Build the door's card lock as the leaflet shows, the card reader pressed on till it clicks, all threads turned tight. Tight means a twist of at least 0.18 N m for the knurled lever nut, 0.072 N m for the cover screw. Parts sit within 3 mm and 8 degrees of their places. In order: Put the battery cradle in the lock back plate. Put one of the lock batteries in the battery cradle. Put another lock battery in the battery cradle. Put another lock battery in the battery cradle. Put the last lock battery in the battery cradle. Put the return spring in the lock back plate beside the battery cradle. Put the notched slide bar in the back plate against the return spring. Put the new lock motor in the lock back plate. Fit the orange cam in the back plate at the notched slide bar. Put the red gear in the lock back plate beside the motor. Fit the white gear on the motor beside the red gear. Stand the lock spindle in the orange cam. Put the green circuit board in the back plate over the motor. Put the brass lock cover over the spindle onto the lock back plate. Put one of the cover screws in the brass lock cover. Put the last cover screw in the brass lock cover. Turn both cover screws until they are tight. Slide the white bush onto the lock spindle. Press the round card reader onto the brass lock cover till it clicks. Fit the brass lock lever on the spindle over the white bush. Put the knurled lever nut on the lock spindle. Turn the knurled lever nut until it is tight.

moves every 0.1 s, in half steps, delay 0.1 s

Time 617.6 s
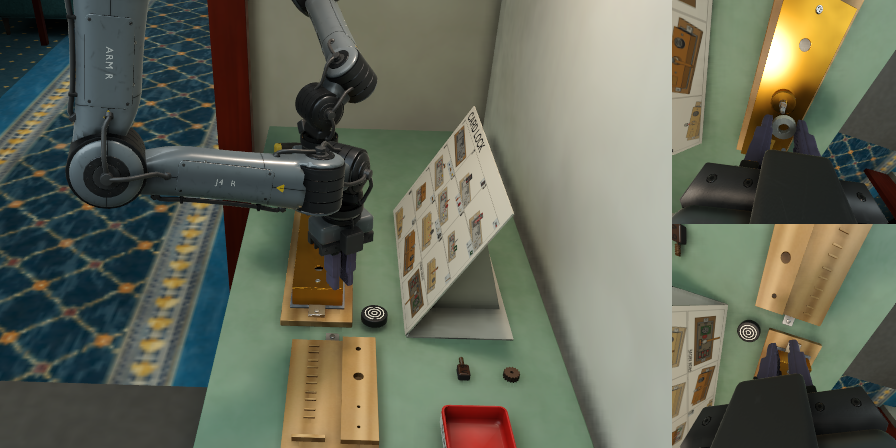C533 R502677485500600499412500453015e425604453 L493677541500600500401500486031e488589615

L504502493
hold
hold
L499502502
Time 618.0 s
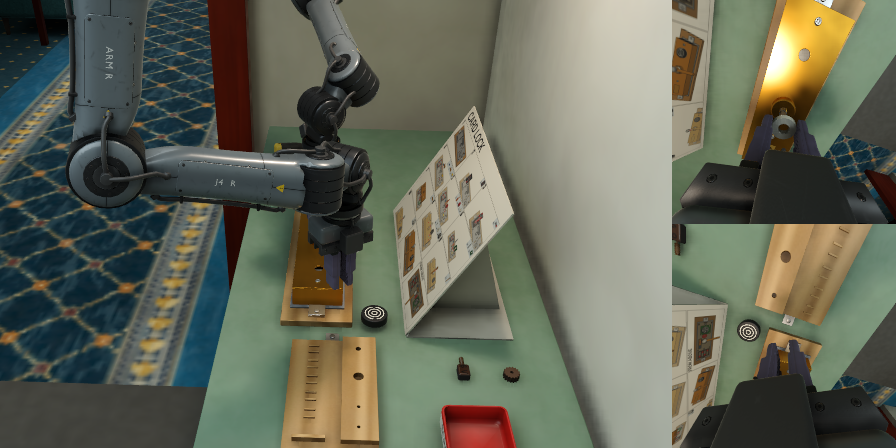C533 R502677486500600499412500453015e425604453 L493677539500600500401500486031e489589612

L501506503500498500500
L501510503
L502510501
L500510500
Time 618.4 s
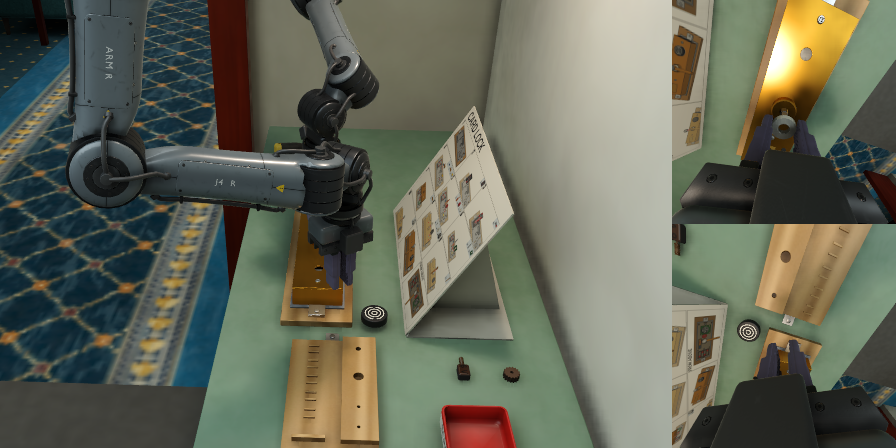C533 R502677486500600499412500453015e425604453 L494679540500600500401500485031e489589612

L500510500
L500510500
L500510500
L500510500
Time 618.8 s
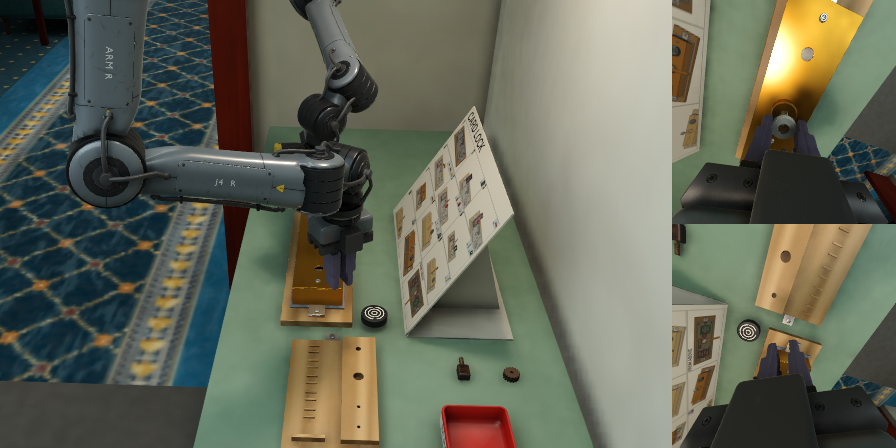C533 R502677486500600499412500453015e425604453 L494681540500600500401500486031e488590612

L500510500
L500510500
L500510500
L500510500
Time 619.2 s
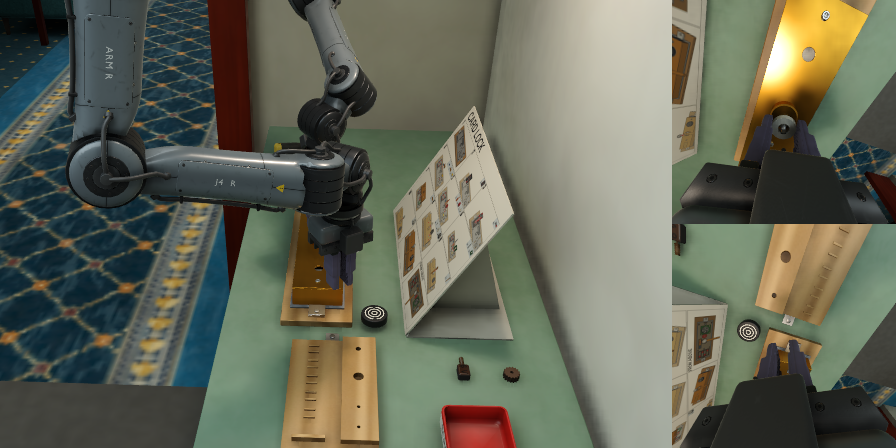C533 R502677486500600499412500453015e425604453 L494683540500600500401500486031e488590612

L500510500
L498510499
L498510499
L500510500
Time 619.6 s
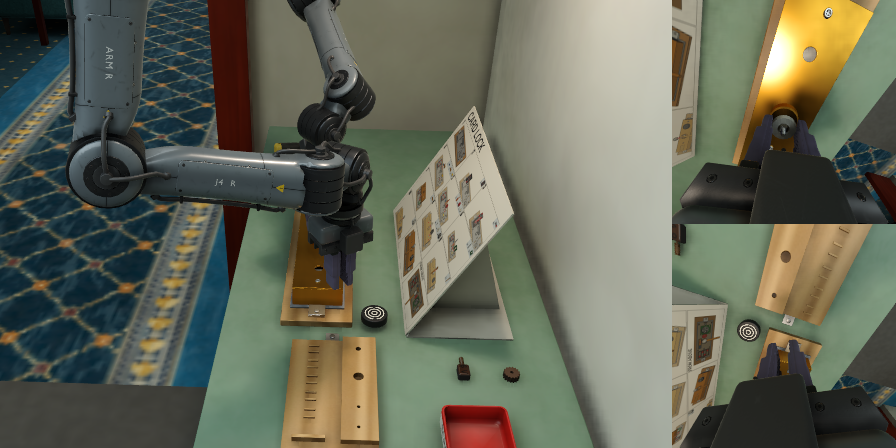C533 R502677486500600499412500453015e425604453 L493686540500600500401500486031e488590611

L500510500
L500510500
L500510500
L500508500
